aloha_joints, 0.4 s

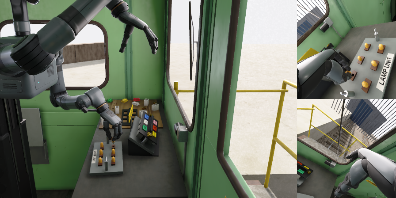R joints 80 65 -35 95 -108 100 -139, 562 -151 519, 0 0 -100, 100 0 0, 96, tips 17 -13 122, 29 106 123, 6 107 125, -18 107 121. L joints -5 13 -48 119 -12 -74 29, 421 8 72, 0 0 -100, -94 33 0, 4, tips 17 -34 123, 24 -55 124, 6 -56 125, -14 -43 56. Torso joints 776. Base. Camera 655 -1095 639, -5 95 -31, 100 6 1
[-0.082, 0.225, -0.829, 2.077, -0.212, -1.291, 0.513, 0.04, 0.017, -0.034, 0.123, 0.024, -0.055, 0.124, 0.006, -0.056, 0.125, -0.014, -0.043, 0.056, 1.399, 1.129, -0.604, 1.655, -1.881, 1.738, -2.429, 1.00, 0.017, -0.013, 0.122, 0.029, 0.106, 0.123, 0.006, 0.107, 0.125, -0.018, 0.107, 0.121, 0.776, 0.000, 0.000, 0.000]

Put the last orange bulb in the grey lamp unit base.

[-0.086, 0.228, -0.827, 2.072, -0.211, -1.279, 0.513, 0.00, 0.017, -0.042, 0.121, 0.024, -0.052, 0.123, 0.006, -0.050, 0.123, -0.013, -0.042, 0.057, 1.399, 1.129, -0.604, 1.654, -1.882, 1.738, -2.429, 1.00, 0.017, -0.013, 0.122, 0.029, 0.106, 0.124, 0.006, 0.107, 0.125, -0.018, 0.107, 0.121, 0.776, 0.000, 0.000, 0.000]
